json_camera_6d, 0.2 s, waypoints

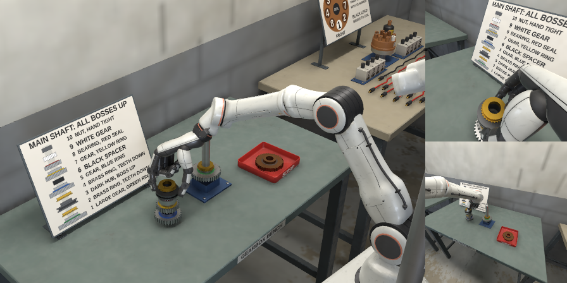R -140 145 1770, -14 98 15, -95 -17 25, 43, tips 21 21 177, 21 110 178, 9 61 105, -14 57 93, -30 55 84. Base. Camera 1202, 1 -84 -54
{"arm": {"position": [-0.140, 0.145, 1.770], "rotation": [-0.269, 0.109, -0.957, -0.953, -0.172, 0.249], "gripper": 0.043, "thumb": [0.021, 0.021, 0.177], "index": [0.021, 0.110, 0.178], "middle": [0.009, 0.061, 0.105], "ring": [-0.014, 0.057, 0.093], "little": [-0.030, 0.055, 0.084]}, "base": [0.000, 0.000, 0.000]}

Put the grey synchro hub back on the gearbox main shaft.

{"arm": {"position": [-0.139, 0.145, 1.770], "rotation": [-0.269, 0.109, -0.957, -0.953, -0.172, 0.249], "gripper": 0.028, "thumb": [0.022, 0.029, 0.176], "index": [0.022, 0.099, 0.177], "middle": [0.009, 0.061, 0.104], "ring": [-0.014, 0.058, 0.092], "little": [-0.030, 0.056, 0.083]}, "base": [0.000, 0.000, 0.000]}
